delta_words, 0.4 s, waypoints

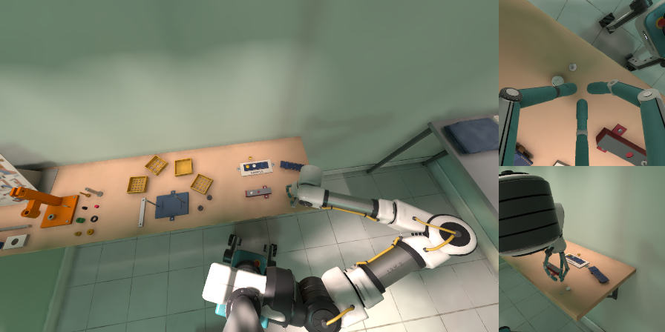R 216 889 244, -1 100 1, -98 -1 -20, 16, tips 0 -14 200, 12 7 200, -12 7 200. Base. Camera 953, 0 90 44, 100 0 0

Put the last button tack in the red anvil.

R right 26 down 30 near 6 ccw 6 close 1t500500500i500500500m500500500 B500500500
